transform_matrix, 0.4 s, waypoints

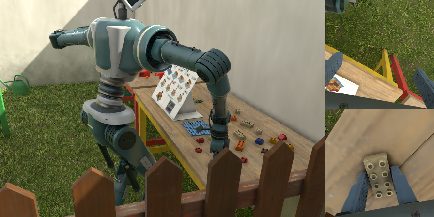R 182 -452 20, 1 1 -100, 84 55 1, 36. L 199 432 283, 0 0 -100, -1 100 0, 110. Base. Camera -615 -1077 653, 58 72 -37, 78 -62 2
right matrix: -0.550 0.835 0.009 0.182 0.835 0.550 0.013 -0.452 0.006 0.015 -1.000 0.020; gripper: 0.036
left matrix: -1.000 -0.008 -0.003 0.199 -0.008 1.000 0.003 0.432 0.003 0.003 -1.000 0.283; gripper: 0.110
base: 0.000 0.000 0.000

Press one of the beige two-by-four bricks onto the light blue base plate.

right matrix: -0.555 0.832 0.007 0.183 0.832 0.555 0.010 -0.451 0.004 0.011 -1.000 0.022; gripper: 0.000
left matrix: -1.000 0.000 0.000 0.199 0.000 1.000 0.000 0.431 0.000 0.000 -1.000 0.284
